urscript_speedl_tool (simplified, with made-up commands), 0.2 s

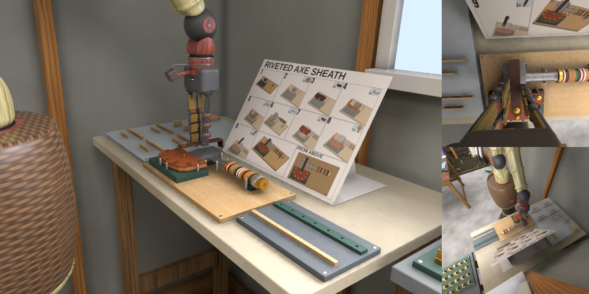R -49 296 975, -1 100 0, 56 0 -83, 21. Base. Camera 371, 0 32 95, 100 0 0

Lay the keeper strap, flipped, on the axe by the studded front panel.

speedl(in_tool([0.001, 0.004, 0.054, 0.00, 0.00, 0.00]), a=5)
rq_move(225)
set_base([0.000, 0.000, 0.00])
